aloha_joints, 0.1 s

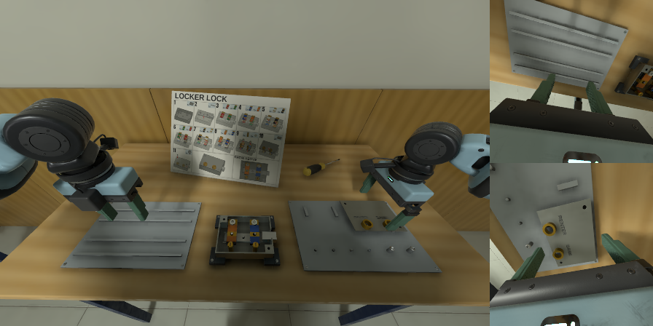R joints 128 66 -101 107 93 -87 -50, 480 -369 59, 0 0 -100, 100 1 0, 110. L joints 127 60 -85 125 100 -97 65, 411 261 126, 0 0 -100, 0 -100 0, 60. Torso joints 382. Base. Head 0 40. Camera 208 0 444, 77 0 -64, 0 -100 0
[2.209, 1.050, -1.491, 2.179, 1.742, -1.693, 1.143, 0.54, 2.237, 1.159, -1.762, 1.870, 1.627, -1.514, -0.874, 1.00, 0.382, 0.000, 0.000, 0.000, 0.001, 0.699]

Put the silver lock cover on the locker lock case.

[2.209, 1.050, -1.492, 2.179, 1.741, -1.693, 1.143, 0.54, 2.220, 1.160, -1.766, 1.870, 1.614, -1.497, -0.873, 1.00, 0.382, 0.000, 0.000, 0.000, 0.002, 0.699]
